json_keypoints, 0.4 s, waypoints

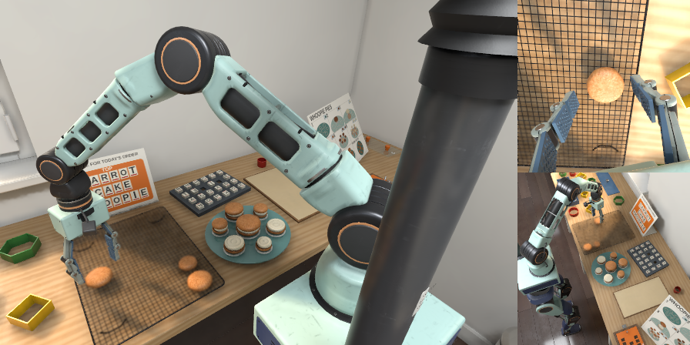R 492 351 71, 0 1 -100, -33 94 0, 79. Base. Camera -157 360 647, 69 -53 -50, -59 -80 3
{"arm": {"points": [491.5, 350.4, 190.8, 508.4, 304.3, 70.6, 475.6, 397.9, 71.0]}, "base": [0.0, 0.0, 0.000]}

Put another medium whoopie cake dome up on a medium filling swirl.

{"arm": {"points": [490.8, 352.9, 189.2, 508.9, 307.1, 69.0, 475.7, 400.6, 69.4]}, "base": [0.0, -0.2, 0.000]}
